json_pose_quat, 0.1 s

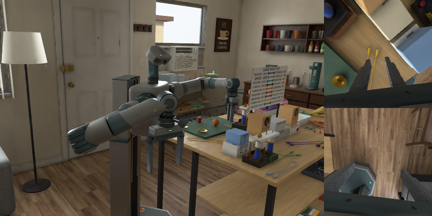R 285 -544 234, 0 0 -100, -63 -78 0, 128. L 499 396 185, 1 -1 -100, 39 -92 1, 38. Base. Camera 535 -1494 712, -26 93 -24, 96 28 3
{"right": {"position": [0.285, -0.544, 0.234], "rotation": [0.001, 0.943, -0.334, 0.001], "gripper": 0.128}, "left": {"position": [0.499, 0.396, 0.185], "rotation": [0.004, 0.979, 0.202, 0.002], "gripper": 0.038}, "base": [0.000, 0.000, 0.000]}

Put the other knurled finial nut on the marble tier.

{"right": {"rotation": [0.002, 0.943, -0.334, 0.001]}, "left": {"position": [0.453, 0.467, 0.170], "rotation": [-0.001, 0.952, 0.307, 0.001]}}
